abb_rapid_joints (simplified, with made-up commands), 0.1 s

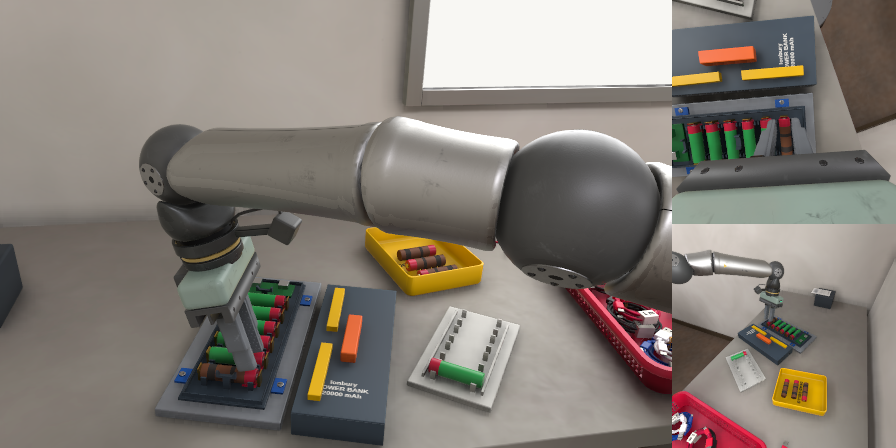R joints 12 70 -51 48 40 91 150, 596 -333 881, -25 8 -97, 29 96 0, 21. Torso joints 488. Camera 604 216 1301, -17 -89 -43, -98 17 3
MoveAbsJ [11.8,69.9,-51.0,47.9,40.5,91.0,150.0], v10, fine, tool0;
g_MoveTo 21.0;
Set_torso [488.2];

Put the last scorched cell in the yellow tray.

MoveAbsJ [12.0,70.7,-50.4,48.3,40.9,89.7,149.8], v80, fine, tool0;
